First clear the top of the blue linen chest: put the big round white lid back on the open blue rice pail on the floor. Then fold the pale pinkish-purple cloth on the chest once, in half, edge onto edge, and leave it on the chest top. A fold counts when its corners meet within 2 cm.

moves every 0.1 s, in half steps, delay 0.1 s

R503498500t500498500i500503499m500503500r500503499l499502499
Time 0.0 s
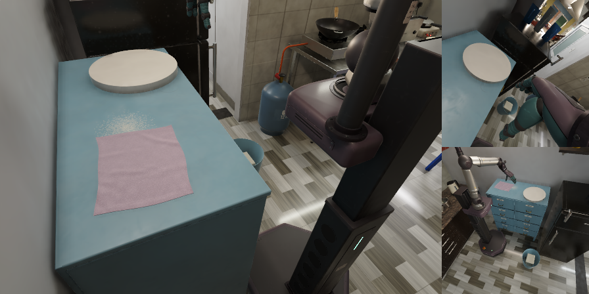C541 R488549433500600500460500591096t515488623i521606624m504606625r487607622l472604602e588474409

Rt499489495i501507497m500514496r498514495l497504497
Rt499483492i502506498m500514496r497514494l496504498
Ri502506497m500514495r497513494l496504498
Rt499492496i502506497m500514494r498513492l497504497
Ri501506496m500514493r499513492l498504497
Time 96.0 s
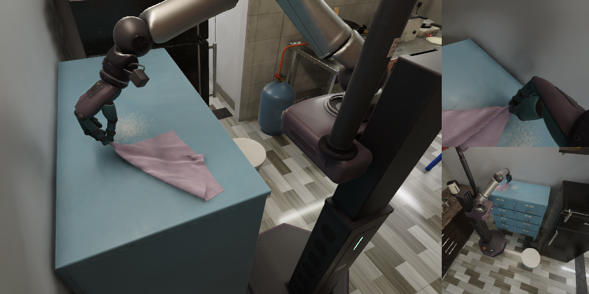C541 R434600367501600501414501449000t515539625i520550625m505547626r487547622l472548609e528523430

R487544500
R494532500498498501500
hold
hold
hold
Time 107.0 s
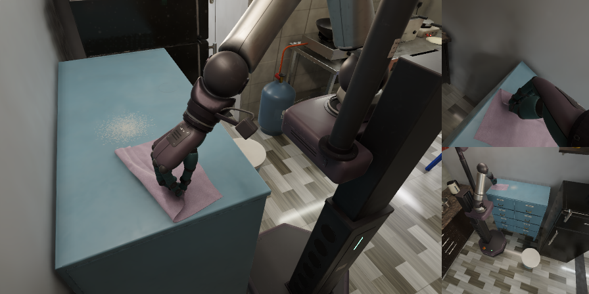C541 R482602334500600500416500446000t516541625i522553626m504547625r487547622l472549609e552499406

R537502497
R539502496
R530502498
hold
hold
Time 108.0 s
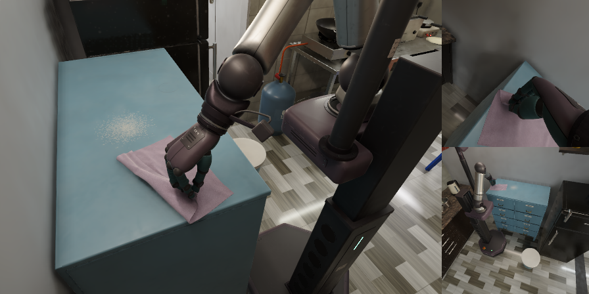C541 R488602333500600500416500446000t516541625i522553626m504547625r487547622l472549609e557497404

R501494504500494500500
R499484508500480500500
R499478514500468500500
R498474520500460500500
R502478524500458500500
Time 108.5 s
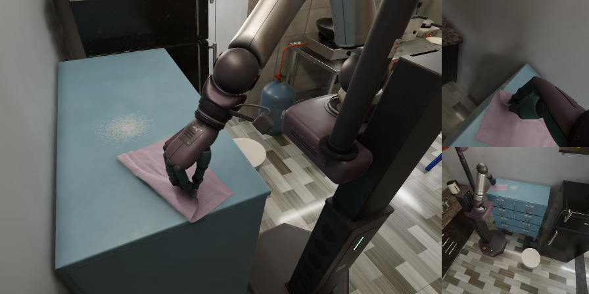C541 R488600334500600501422500437000t516541625i522553626m504547625r487547622l472549609e555498409

R509488529498458501500
R514498532498460501500
R520510533498468501500
R522518529498476501500
R522526523
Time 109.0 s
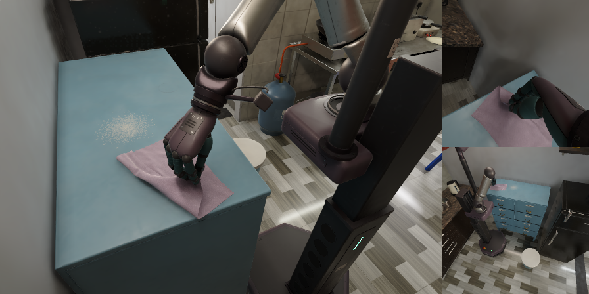C541 R490600341500600500442500419000t516541625i522553626m504547625r487547622l472549609e548504428

R517524517
R512518511
hold
R504502502
hold
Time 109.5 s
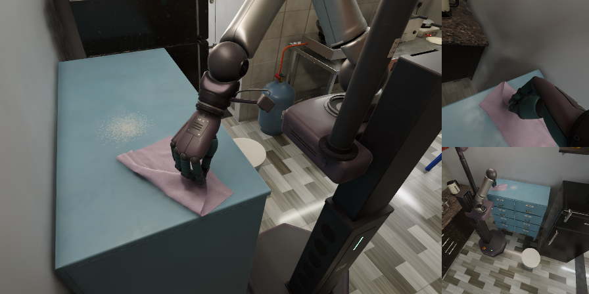C541 R492603343499600500444499417000t516541625i522553626m504547625r487547622l472549609e547505430

hold
hold
hold
hold
hold
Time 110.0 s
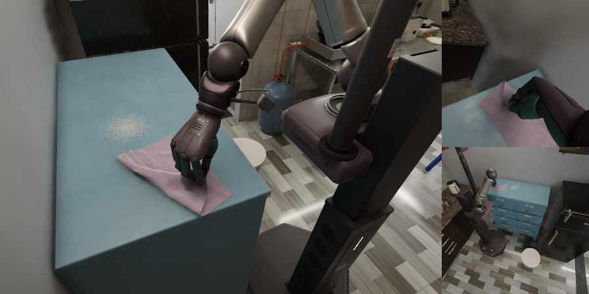C541 R492603343499600500444500417000t516541625i522553626m504547625r487547622l472549609e547505430

R503508497
R503514497
R503516497
hold
hold
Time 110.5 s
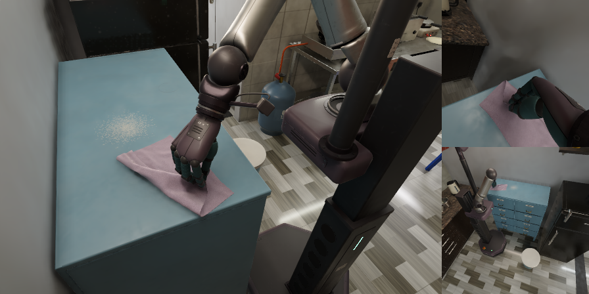C541 R492605342499600500444499417000t516541625i522553626m504547625r487547622l472549609e546506429

hold
hold
Rt501517494i498490496
R501498502t500507497i499498498m500504500r499507501l498507501
R501496502t500489500i500513501m499517502r499521502l498518502
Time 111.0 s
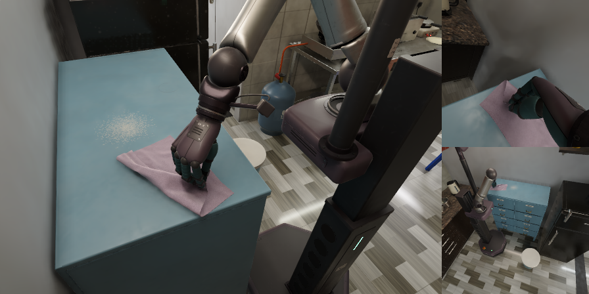C541 R492606342499600500444500417000t515541625i521554626m504547625r487547622l472549609e546506429

Rt500477500i500524500m500525500r500528501l499526501
Rt500473500i499522499m500526500r501519499l502524499
Rt500482499i499514498r502508498
Rr501506499
Rt500498500i500501500
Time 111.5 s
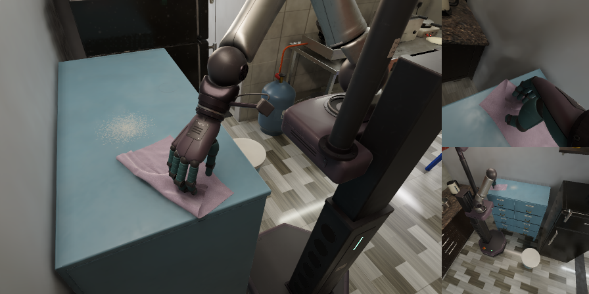C541 R492605343499600500444500417046t515516624i521578625m504577626r488574622l472579610e546506429

hold
hold
hold
R503496500
R503492500
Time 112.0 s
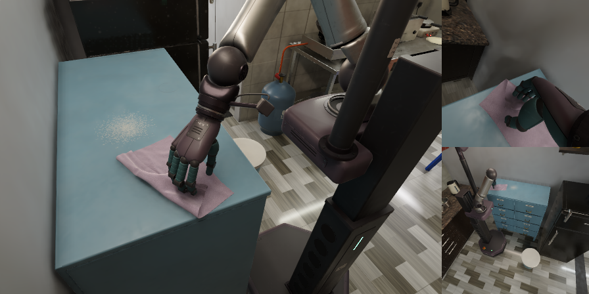C541 R492605343499600500444500417048t515515625i521578625m504578626r488578622l472580610e546506429

R503472500
R497454503500498500500
R476444515498490501500
R450448534497478503500
R425460553495468504500
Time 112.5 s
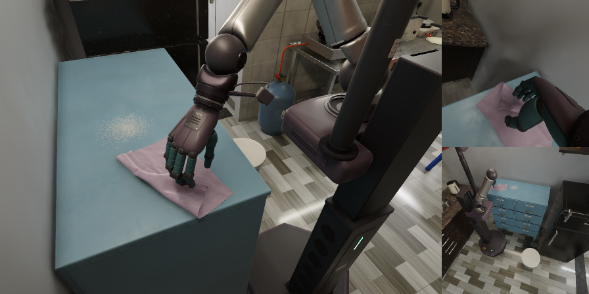C541 R490599343499600500446499416048t515515625i521578625m504578626r488578622l472580610e548506432

R406470566492460506500
R397484571492456506500
R397494571491456508500e430642578
R399508569492458506500
R404518566492458506500
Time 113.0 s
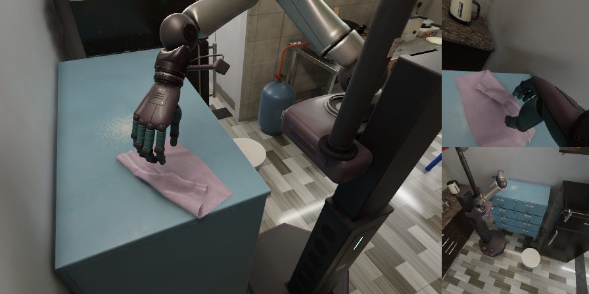C541 R471594355496600494471494405048t515515625i521578625m504578626r488578622l472580610e536526450

R408528565494460508500
R411534559494460508500
R414536559494462508500
R419536556494464505500
R443528541495474504500
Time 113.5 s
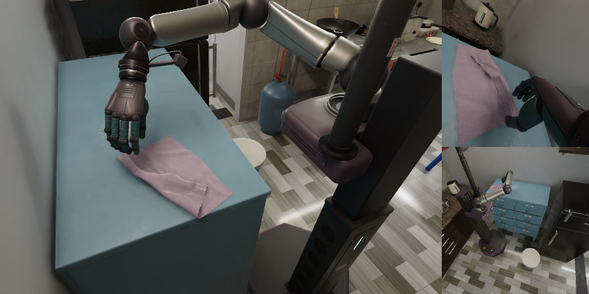C541 R453600367494599488498488401048t515515625i521578625m504578626r488578622l472580610e525549453

R468516521
hold
hold
hold
hold
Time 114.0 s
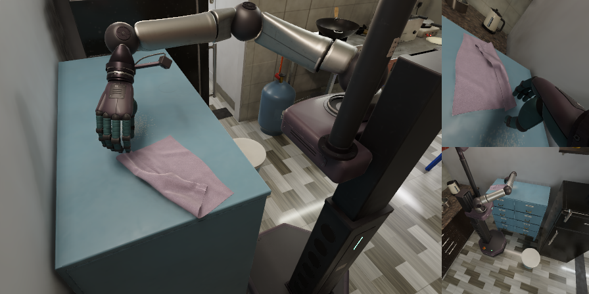C541 R447603371494599486507486401048t515515625i521578625m504578626r488578622l472580610e521556450

R503514495504500499500t500507500i500494500m500493500r500494500l500496500
R504528492506500498500t500513500i500488500m500487500r500488500l500490500
R504534489503500497500t500513500i500488500m500487500r500487500l500490500
R504530489t500505499i500497499m500498499r500494500l500492500
R505520490497500500500t501515496i500492498m500496498r500496500l500494500
